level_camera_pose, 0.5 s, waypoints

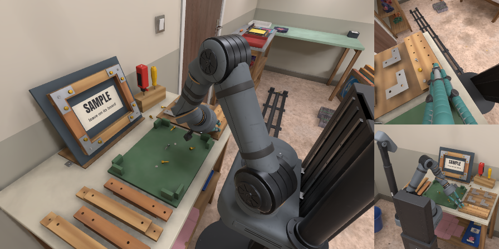R 167 540 681, 51 64 57, 86 -37 -34, 16. Base. Camera 582, 4 62 79, 100 -7 0
R542635420551564557586463466016 B500500500

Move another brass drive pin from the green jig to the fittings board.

R542635420550565557586463466014
